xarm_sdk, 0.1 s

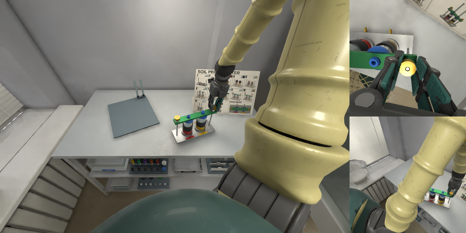R 435 -596 188, 0 1 -100, -52 -86 -1, 27. Head -39 45. Camera 113 -53 705, 55 -44 -71, -63 -78 0
arm.set_servo_cartesian([435.4, -596.2, 188.0, -179.4, 0.3, -31.1])
arm.set_gripper_position(203)
head.move(-38.8, 45.4)

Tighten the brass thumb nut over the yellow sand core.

arm.set_servo_cartesian([435.3, -596.9, 188.6, -179.7, 0.2, -56.3])
arm.set_gripper_position(9)
head.move(-38.7, 45.3)
